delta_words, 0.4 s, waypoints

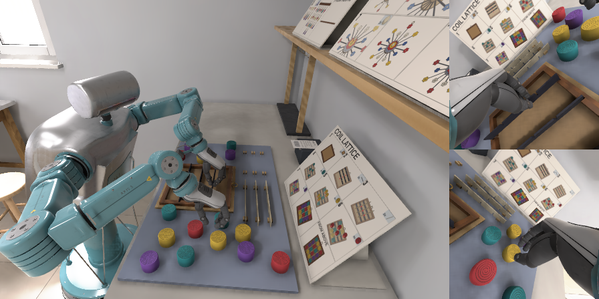R -30 516 482, 0 100 0, 100 0 -7, 16, tips 15 32 125, 21 62 125, 4 63 125. L -35 561 712, -7 100 -3, -99 -6 13, 0, tips 15 -39 125, 21 -53 125, 3 -53 124. Base. Camera 616, 1 51 86, 100 -1 0

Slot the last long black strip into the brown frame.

R right 0 open 1t500500500i500500500m500500500 L down 15 away 1 tipaway 0t500492498i500504498m501504498
